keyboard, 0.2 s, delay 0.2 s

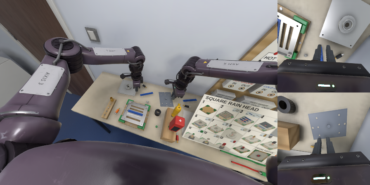R 247 563 364, -5 100 0, 6 0 100, 14. L -17 555 432, 0 100 0, -7 0 100, 14. Base. Camera 630, 0 81 58, 100 0 0

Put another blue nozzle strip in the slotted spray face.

R> d43 f1 w1 q2 l1 L> d31 f8 s1 q3
